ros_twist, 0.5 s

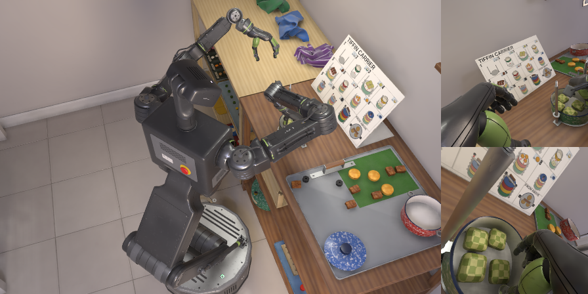R 465 -209 885, -13 -7 -99, 50 -86 0, 36, tips 15 12 124, 15 82 125, 6 43 74, -10 40 65, -21 39 58. L 607 40 1067, -23 -39 -89, -60 78 -19, 60, tips 15 -9 125, 21 -85 125, 4 -84 125, -12 -85 122, -27 -87 109. Base. Camera -630 -669 2286, 47 38 -80, 59 -81 -4

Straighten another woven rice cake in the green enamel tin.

right_twist: {linear: {x: 0.018, y: 0.021, z: 0.050}, angular: {x: 0.10, y: -0.12, z: 0.54}}
right_gripper: {position: 0.041}
right_thumb: {thumb_x: -0.001, thumb_y: -0.005, thumb_z: 0.000}
right_index: {index_x: -0.002, index_y: 0.004, index_z: 0.000}
right_middle: {middle_x: 0.000, middle_y: 0.000, middle_z: 0.000}
right_ring: {ring_x: 0.000, ring_y: 0.000, ring_z: 0.002}
right_little: {little_x: 0.000, little_y: 0.000, little_z: 0.000}
left_twist: {linear: {x: 0.000, y: 0.000, z: 0.000}, angular: {x: 0.00, y: 0.00, z: 0.00}}
left_gripper: {position: 0.060}
left_thumb: {thumb_x: 0.000, thumb_y: 0.000, thumb_z: 0.000}
left_index: {index_x: 0.000, index_y: 0.000, index_z: 0.000}
left_middle: {middle_x: 0.000, middle_y: 0.000, middle_z: 0.000}
left_ring: {ring_x: 0.000, ring_y: 0.000, ring_z: 0.000}
left_little: {little_x: 0.000, little_y: 0.000, little_z: 0.000}
cmd_vel: {linear: {x: 0.000, y: 0.000}, angular: {z: 0.000}}
